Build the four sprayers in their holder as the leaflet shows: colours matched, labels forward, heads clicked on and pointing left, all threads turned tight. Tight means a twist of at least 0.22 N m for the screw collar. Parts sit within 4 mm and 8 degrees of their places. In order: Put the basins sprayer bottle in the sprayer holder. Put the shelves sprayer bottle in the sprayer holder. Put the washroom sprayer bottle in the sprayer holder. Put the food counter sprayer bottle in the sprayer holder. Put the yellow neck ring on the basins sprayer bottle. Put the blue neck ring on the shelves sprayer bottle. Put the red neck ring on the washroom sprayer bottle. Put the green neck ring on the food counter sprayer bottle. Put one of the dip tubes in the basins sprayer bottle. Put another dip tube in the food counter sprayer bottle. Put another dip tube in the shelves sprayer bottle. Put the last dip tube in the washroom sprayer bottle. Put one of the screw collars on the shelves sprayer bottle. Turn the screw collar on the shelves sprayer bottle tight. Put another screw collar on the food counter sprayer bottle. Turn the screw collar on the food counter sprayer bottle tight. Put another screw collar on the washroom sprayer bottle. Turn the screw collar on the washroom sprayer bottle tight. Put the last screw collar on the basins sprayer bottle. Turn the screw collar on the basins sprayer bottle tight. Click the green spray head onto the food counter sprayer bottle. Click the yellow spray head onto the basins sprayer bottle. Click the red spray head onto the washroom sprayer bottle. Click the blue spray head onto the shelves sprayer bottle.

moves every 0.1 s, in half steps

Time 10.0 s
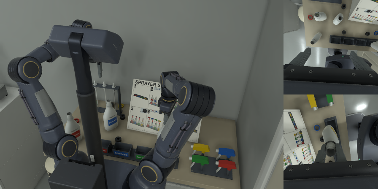C535 R530698475500600500457500410025e540612403 L436657515500600500597500476110e395612450

R513504478500544500500
R511508483500536500500
R508514487500528500500
R503518490500518500500
R501516494500508500500
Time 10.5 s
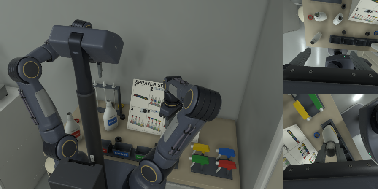C535 R532702471500600500434499425025e544614400 L436657515500600500597500476110e395612450

R501508496
R501502496500502500500
hold
hold
R500508502
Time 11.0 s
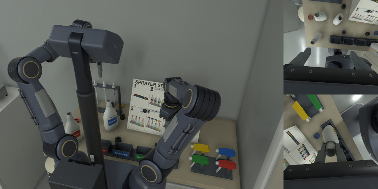C535 R532703471500600500433499425025e544614400 L436657515500600500597500476110e394612450

R499516504
R498522502
R498526498
R499530496
R498532498502498500500
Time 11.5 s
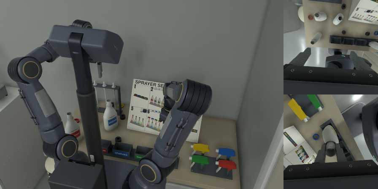C535 R532710472500600500434499425025e538612404 L436657515500600500597500476110e394612450

R498530498
R500526498e470494522
R500520498e473494518
R500512498e486498512
Re495498507
